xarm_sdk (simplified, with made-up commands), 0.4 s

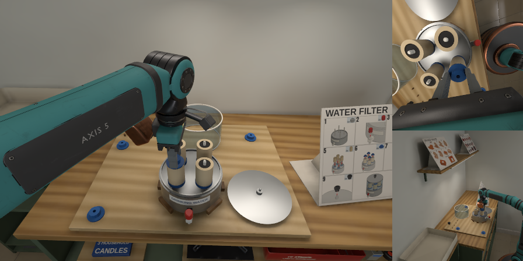R 449 -363 191, 0 0 -100, -94 34 0, 36. Camera 65 -326 573, 77 -19 -61, -23 -97 1
arm.set_servo_cartesian([449.4, -363.4, 190.8, -179.8, -0.2, -109.8])
arm.set_gripper_position(276)

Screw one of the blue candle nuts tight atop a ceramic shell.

arm.set_servo_cartesian([449.4, -363.2, 190.5, -179.9, -0.1, -102.9])
arm.set_gripper_position(180)
